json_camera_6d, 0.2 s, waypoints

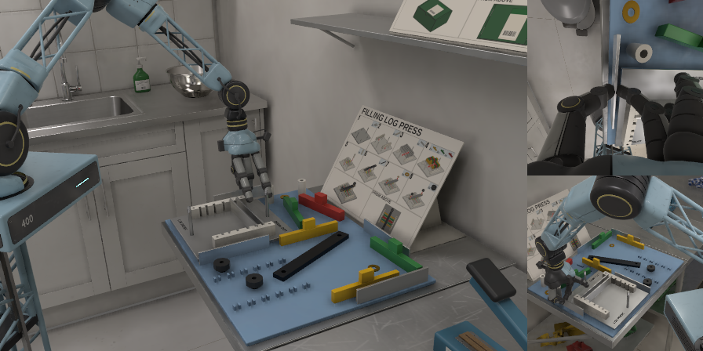R -56 33 1602, 10 96 27, 41 21 -89, 0, tips 0 -12 175, 30 104 172, 0 9 178, -30 107 171. Camera 1489, -4 -93 -37
{"arm": {"position": [-0.056, 0.033, 1.602], "rotation": [0.906, -0.204, 0.370, 0.410, 0.207, -0.888], "gripper": 0.000, "thumb": [0.000, -0.012, 0.175], "index": [0.030, 0.104, 0.172], "middle": [0.000, 0.009, 0.178], "ring": [-0.030, 0.107, 0.171]}}

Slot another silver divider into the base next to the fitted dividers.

{"arm": {"position": [-0.058, 0.007, 1.589], "rotation": [0.907, -0.192, 0.374, 0.410, 0.204, -0.889], "gripper": 0.000, "thumb": [0.000, 0.017, 0.159], "index": [0.030, 0.101, 0.174], "middle": [0.000, -0.034, 0.147], "ring": [-0.030, 0.104, 0.172]}}
